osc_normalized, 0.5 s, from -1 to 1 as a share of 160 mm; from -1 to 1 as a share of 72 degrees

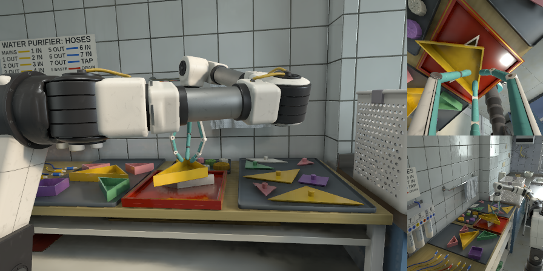R 443 -302 125, 0 11 -99, -99 -14 -1, 24, tips 0 -18 199, 16 9 200, -16 9 199. Base. Camera -361 -464 324, 98 13 -15, 12 -99 -4

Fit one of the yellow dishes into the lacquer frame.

[0.130, 0.158, -0.004, -0.035, 0.048, -0.608, 0.73, 0.000, 0.000, 0.000, 0.000, 0.000, 0.000, 0.000, 0.000, 0.000, 0.000, 0.000, 0.000]
